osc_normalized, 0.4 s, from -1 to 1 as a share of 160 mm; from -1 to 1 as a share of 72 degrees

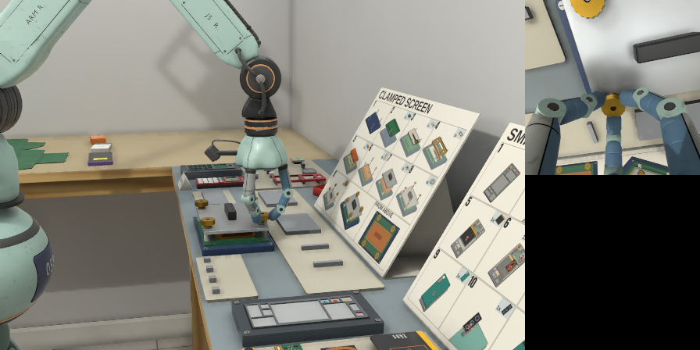R 463 -74 62, 1 0 -100, 67 75 0, 20, tips 0 -18 146, 17 8 146, -15 10 146. Base. Camera 250 -1191 410, 18 95 -24, 98 -19 -1

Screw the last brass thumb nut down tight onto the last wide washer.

[0.000, 0.000, -0.001, 0.005, 0.002, -0.703, 0.92, 0.000, 0.000, 0.000, 0.000, 0.000, 0.000, -0.004, -0.006, 0.000, 0.000, 0.000, 0.000]
